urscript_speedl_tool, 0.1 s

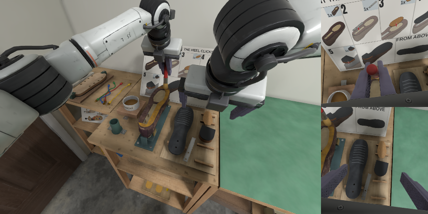R 140 256 268, 18 87 47, 94 0 -35, 128. L 28 264 514, 16 86 47, 95 0 -32, 16. Base. Head -6 43. Camera 1284, 0 68 73, 100 0 0

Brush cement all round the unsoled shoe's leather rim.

speedl(in_tool([0.000, 0.000, 0.000, 0.00, 0.00, 0.00]), a=5) # right
rq_move(0) # right
speedl(in_tool([-0.044, -0.062, -0.026, 0.00, 0.00, 0.00]), a=5) # left
rq_move(255) # left
set_base([0.000, 0.000, 0.00])
set_head([0.00, 0.00])
